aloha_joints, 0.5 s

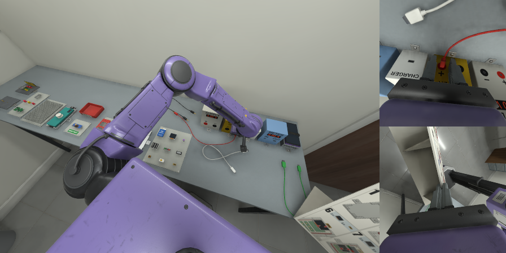R joints 152 58 5 62 7 -147 -31, 376 -595 283, -47 17 -87, -81 30 50, 2. L joints 108 3 49 87 -76 -64 119, 550 10 51, 37 11 -92, -26 97 1, 32. Torso joints 799. Base. Head 32 56. Camera 111 37 652, 47 30 -83, 53 -85 0
[1.882, 0.047, 0.855, 1.526, -1.323, -1.120, 2.071, 0.34, 2.660, 1.006, 0.087, 1.088, 0.118, -2.571, -0.543, 0.03, 0.799, 0.000, 0.000, 0.000, 0.561, 0.978]

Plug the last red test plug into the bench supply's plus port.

[2.108, 0.184, 0.857, 1.821, -1.218, -1.214, 2.294, 0.34, 2.658, 1.000, 0.081, 1.085, 0.133, -2.579, -0.541, 0.00, 0.798, 0.000, 0.000, 0.000, 0.561, 0.978]
